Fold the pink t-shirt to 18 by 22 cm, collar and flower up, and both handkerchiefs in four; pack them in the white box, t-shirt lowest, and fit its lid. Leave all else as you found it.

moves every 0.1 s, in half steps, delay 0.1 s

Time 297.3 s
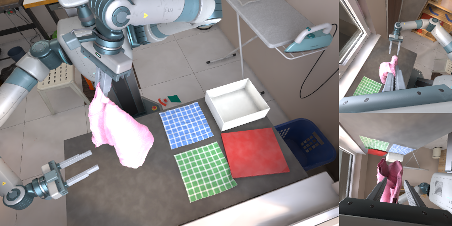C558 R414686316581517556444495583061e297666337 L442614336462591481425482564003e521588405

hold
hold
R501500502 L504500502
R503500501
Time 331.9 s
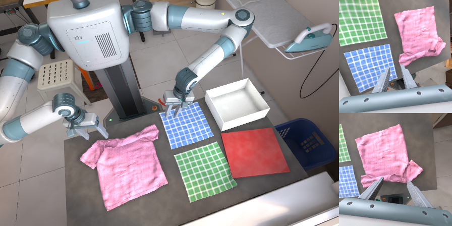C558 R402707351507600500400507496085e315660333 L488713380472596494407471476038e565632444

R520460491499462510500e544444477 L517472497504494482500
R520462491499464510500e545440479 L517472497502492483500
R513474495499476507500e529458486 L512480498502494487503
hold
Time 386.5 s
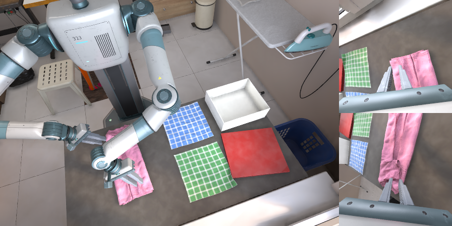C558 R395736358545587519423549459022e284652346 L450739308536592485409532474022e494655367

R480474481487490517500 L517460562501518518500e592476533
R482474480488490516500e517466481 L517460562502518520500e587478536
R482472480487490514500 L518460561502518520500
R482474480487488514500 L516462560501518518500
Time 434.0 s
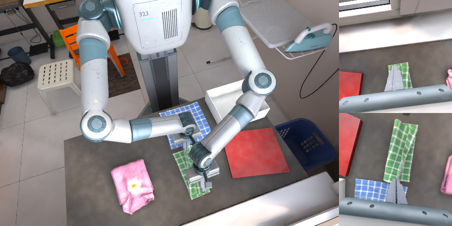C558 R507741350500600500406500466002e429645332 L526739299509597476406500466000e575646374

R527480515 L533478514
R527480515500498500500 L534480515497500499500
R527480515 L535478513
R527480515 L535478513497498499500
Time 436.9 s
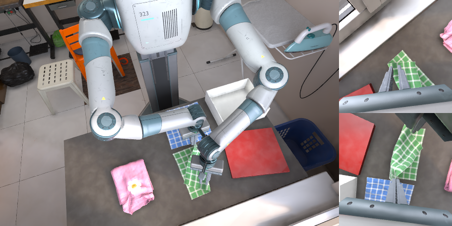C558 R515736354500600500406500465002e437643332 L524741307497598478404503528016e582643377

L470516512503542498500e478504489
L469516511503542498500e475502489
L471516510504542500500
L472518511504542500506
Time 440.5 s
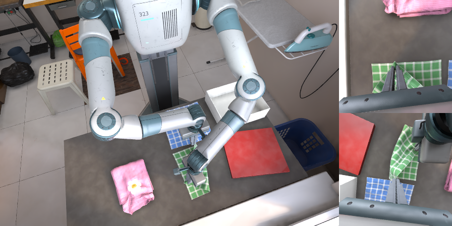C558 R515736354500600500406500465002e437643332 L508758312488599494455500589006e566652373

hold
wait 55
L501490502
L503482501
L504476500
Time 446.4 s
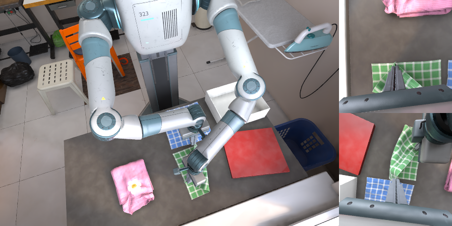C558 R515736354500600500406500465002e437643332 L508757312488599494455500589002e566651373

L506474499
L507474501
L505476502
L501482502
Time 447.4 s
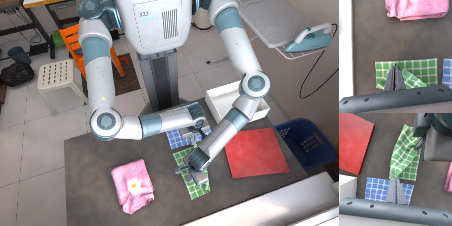C558 R515736354500600500406500465002e437643332 L509752312488599494455500589002e569648373

L524470489495480498500
R501498502 L532460487495474498500
L535458485495472498500e528472500
L535458485496472500500e525472500
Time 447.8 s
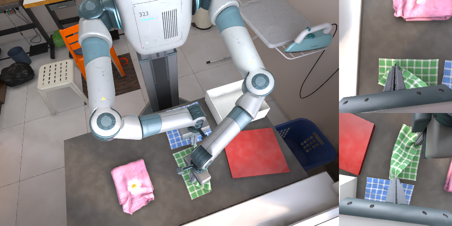C558 R515736354500600500406500465002e437643332 L513748310489599491447502585002e573645373

R501498502 L537458484495472498500
L536462486495472498500
L534466487496472498500
R500498504 L536472491497474499500
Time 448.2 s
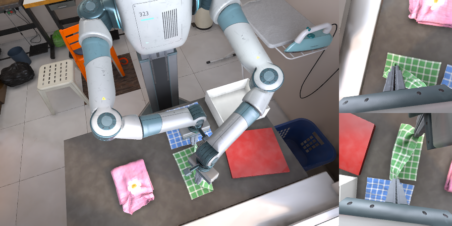C558 R515736354500600500406500465002e437643333 L520740306492599485431505572002e579639374

L536478495497478499500
R500498504 L538484499497478499500
R500498504 L539486501497478499500
R500498504 L539488501497478499500
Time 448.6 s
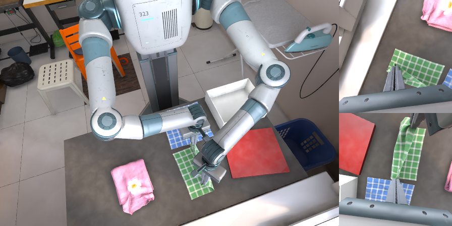C558 R515736354500600500406500465002e438643333 L527737305495598483421507561002e584637376

L539490501497480499500
R495500503 L531492498495480498500
R489502501501498497500 L521494497495480498500e505494502
R478504498504498491500 L504496491497486499500
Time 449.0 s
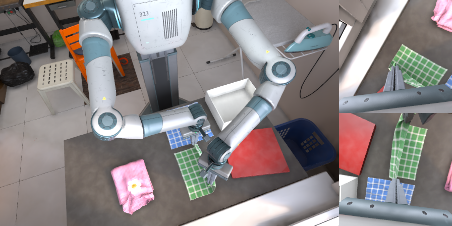C558 R515736354500600499406500465002e437643332 L533736305498598480414508551002e588637378

R469506497507500484500 L485498486
R460508495508500482500 L469502481499498498500
R455512493510500481500 L460508479
R456516495510498481500 L459512480
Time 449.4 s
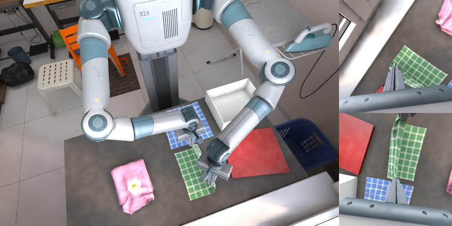C558 R510737352509600502407509465002e424644332 L530736304498598480412508547002e583637375

R459518496511500482500 L463516480
R464522497509500483500 L469518481
R467522498509500483500 L471522482
R470524501509498483500 L475524484
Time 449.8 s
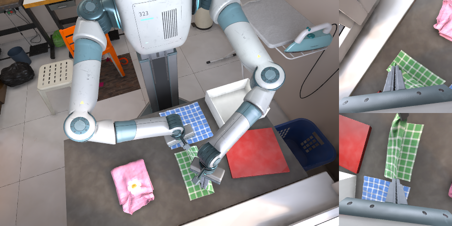C558 R504740350519598506408520466002e413646333 L524739301499598481412508547002e577640373

R471524502509498483500 L477524483
R476526502509498483500 L480524486
R477526504510500481500 L481524488
R481526504510500481500 L487526489
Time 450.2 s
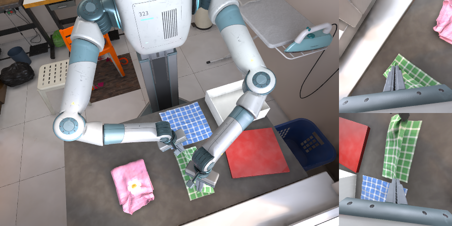C558 R500745348531595510411532466002e399651336 L519745299499598481412508547002e569644372

R481528504509500483500 L489526488
R485528506509498483500 L490526490
R488528507509498483500 L492526491
R488526507509498483500 L495526491496494498500
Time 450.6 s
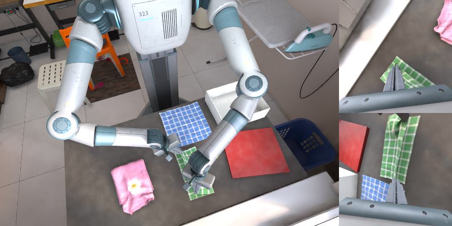C558 R497750347541590514416543468002e391654340 L516750298499598481412508547002e565648372

R491526508508498486500 L498526492496490498500e468516495
R492526509506498487500 L499526494495486496500
R493524508506500487500 L501524493495488496500
R494518510
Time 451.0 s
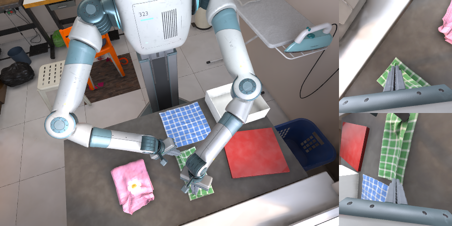C558 R496755347549585517420552469002e387657343 L515755297501598481409509541002e560651371

L504506495496496498500
hold
hold
L504496495
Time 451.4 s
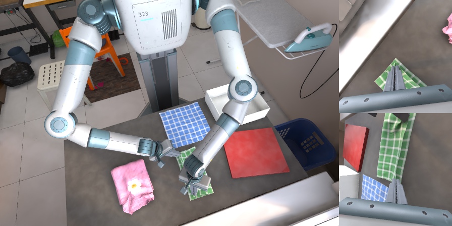C558 R495756346552584518422555471002e387658344 L514757297502598481408510539002e559651371

hold
R498500513 L501496493
L499498489
R497502515 L496498489
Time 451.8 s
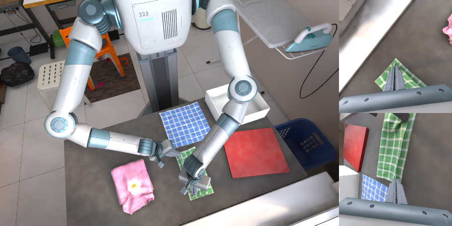C558 R495756346552584518422555471002e387658344 L514757297502598481408510539002e559651371

R496502518503498501510 L496498489497500499507
R495500516503498501507
R496496514503498501510 L501496493497500499509
R499494503 L498498501497500499500
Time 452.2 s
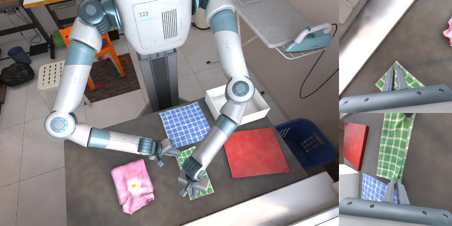C558 R495756348552584519422555471007e386659344 L513757295502598480408510539017e556652371

R500494500500500500508 L501498502497500499509
R500494500
R498494501
L500496504
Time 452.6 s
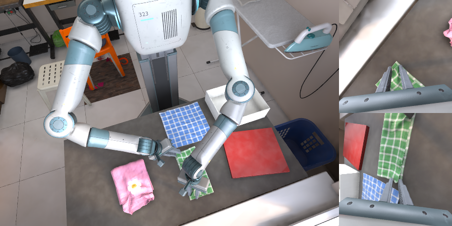C558 R494756348552584519422555471020e386658344 L513757295503598479408511539026e556652371

R499494503 L500494504
R491484500e496484493 L502484503
R483472498e487476494 L501472502
R478462494 L501464502
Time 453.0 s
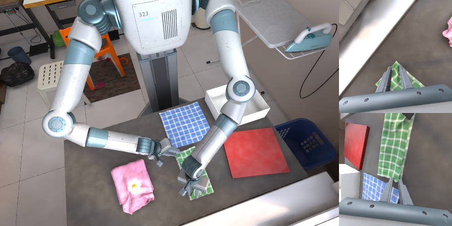C558 R493753348552584519422555471020e384656343 L513755295503598479408511539026e557650371

R477462492 L502460503
R478462489 L506462506
R483464487501500502500 L510464506
R486466480501510506500 L517466506501510502500
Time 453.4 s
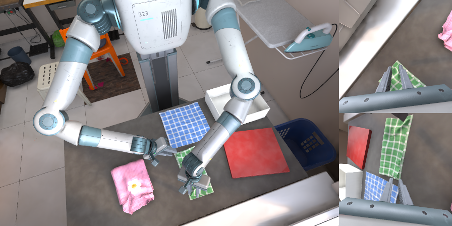C558 R489747345551584519422555471020e379651343 L514748295503598479408511539026e561647370

R491468475503520510503 L521468509500520504500
R494470469504526511500 L526470513501526506500
R496472465503528514500 L531472515501528506500
R498474464503528514500 L533474514500528504500
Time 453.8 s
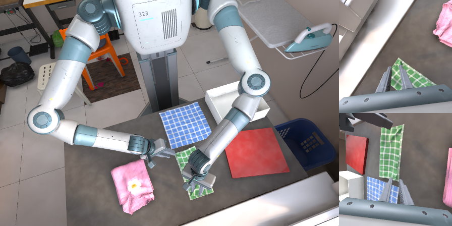C558 R487742340548587514415550483023e378647342 L518743297497598479414508551026e570643372

R500476463503530514500 L533474514498528505503e548482512
R499476462503530514500 L534474515498528505500
R500476463503530514503 L536474514499528507500
R500474463503528514500 L536474514501528506500
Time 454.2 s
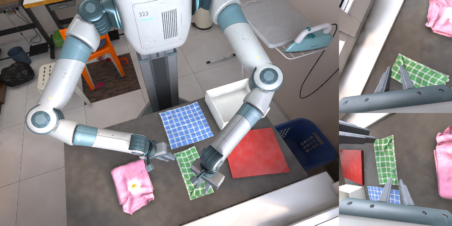C558 R487738333542590508409542501026e380645340 L524739299491597480424506565029e580640374

R500474463503528514500 L534474515500528504500
R499474462503528514500 L534474515500528504500
R499476462503530514500 L534474515498528505500
R499474462503530514500 L534474515499528507500
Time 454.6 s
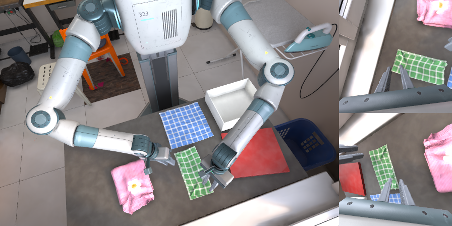C558 R486734326536593504408535516026e383642338 L529735301485597482435504576029e586638377

R500476463503528514503 L533476514500526504500
R499476462503528514500e533476481 L522482511500518504500
R499474462503528514500
R499474462503530514500
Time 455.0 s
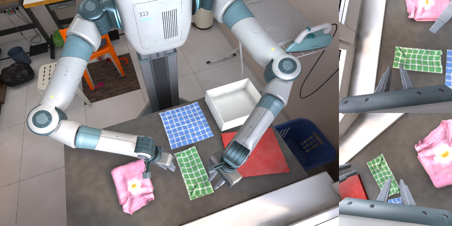C558 R486729318527596500410525535029e389638334 L535731303479596484447502585029e592637381

R498476464503528514500 L501498502
R499484478503520510500
R500490488
hold
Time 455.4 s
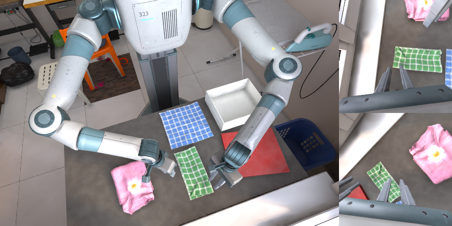C558 R486726313521598499414519548029e393635332 L535731303479596484447502585029e593637381

hold
R499498503
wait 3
Re502504499 Le494500494
Re501508497 L499496503e497504495
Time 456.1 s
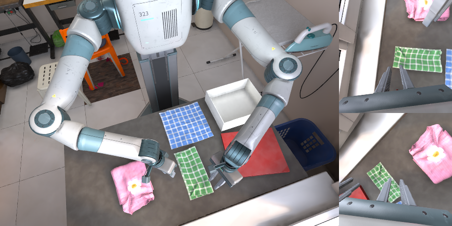C558 R486726313521598499414519548029e393635332 L535731303479597484447502585029e593637381

R499496503e500512496 Le500510496
Re498516497 Le502516496
Re498520497 Le505518497
R501496502e497522495 Le505520497
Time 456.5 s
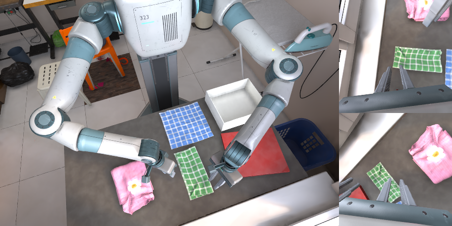C558 R486726313521598499414519548029e392637332 L535731303479596484447502585029e593637380

Re499522494 Le505522497
Re499524494 Le505524497
Re500524496 Le503524498
Re500524496 Le503524498
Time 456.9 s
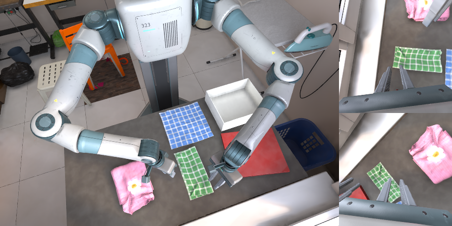C558 R486726313521598499414519548029e391640331 L535731303479596484447502585029e595641380

Re500520496 Le502522496
Re501520497 L499498503e501520497
R499500503e501516497 L499498503e498518497
Re502512499 L499500503e498514497
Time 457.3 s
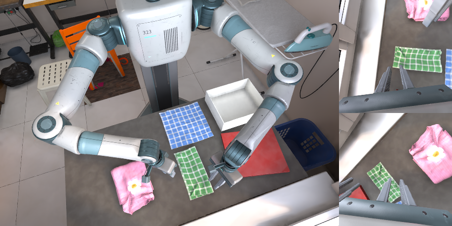C558 R486726313521598499414519548029e390645331 L535731303479596484447502585029e597644381

Le495512496
hold
L501498502
hold
hold
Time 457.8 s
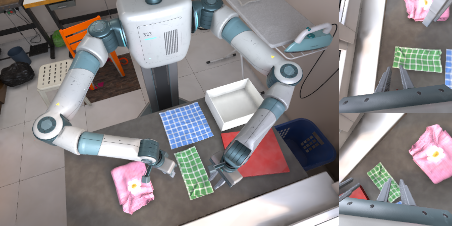C558 R486726313521598499414519548029e390645331 L535731303479597484447502585029e597645381

hold
R513510495503508501500 L498508501500504500500
R524522489505518502500 L498516501501508502500
R532530484508524502500 L497524499501510502500
R534530483508526502503 L497524499502508503500
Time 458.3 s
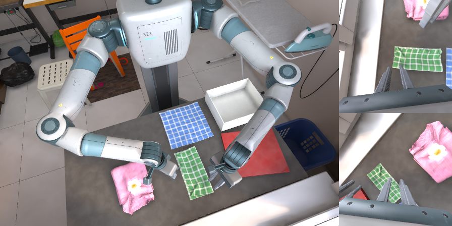C558 R489729312520598500417517554029e392646330 L535733302478596485449502586029e597646380

R534530483508526502500 L495524498502508503500
R534530483508526502500 L496522498500508504500
R534530483508526502500 L497522499499508503500
R533530481508526502500 L497524499499508503503
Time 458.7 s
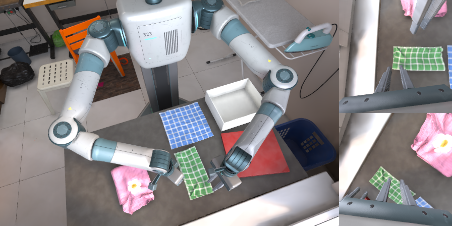C558 R496735308519598503428512569032e403651329 L534738302475596488454500589029e595651380

R533530481508526502500 L497524499501508502500
R531530482508526502500 L496524498502508503500
R531530482508526502500 L496524498502510503500
R533530481508526502500 L497524499502510503500
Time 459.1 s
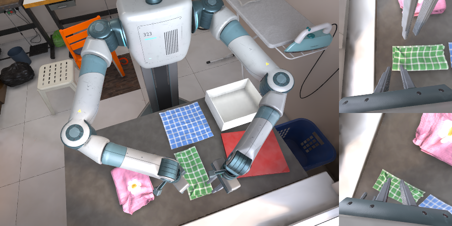C558 R501741304517598506440506580032e411655329 L533743301472596490459498591032e592655379

R534532483508526502500 L497522499499508503500
R532532484508526502500 L497524499499508503500
R531530482506526503500 L496524498499508503500
R533530481506526503500 L495522498502508503500
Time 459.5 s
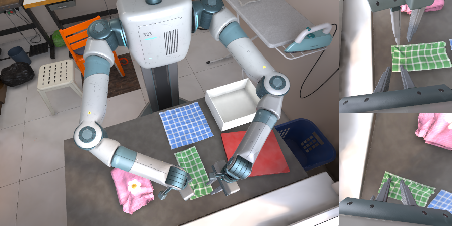C558 R507747301517598508452501588032e418659329 L533747301470595492464497593032e591658379

R533530481508526502500 L495522498502508503500
R531530485508526502500 L497524499502508503500
R522526490505518502500 L498524501
R510524497 L498522501
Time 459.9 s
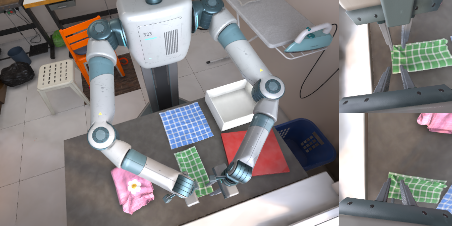C558 R513752298517598511467495594032e429662331 L532752300468595495469495595032e587662378

R500522500 L499520503e484510493
R498520501 L499520503
R498520501 L501520502499500498500
R501518502 L499520503
